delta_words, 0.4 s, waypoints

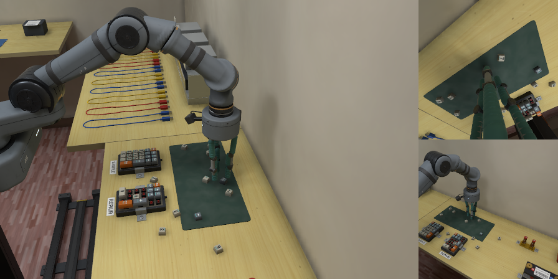R 25 647 829, -1 100 0, 33 0 -94, 30. Base. Camera 687, 0 54 84, 100 1 0

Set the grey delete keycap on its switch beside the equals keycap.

R right 12 down 6 away 4 ccw 6 tipright 1 B500500500
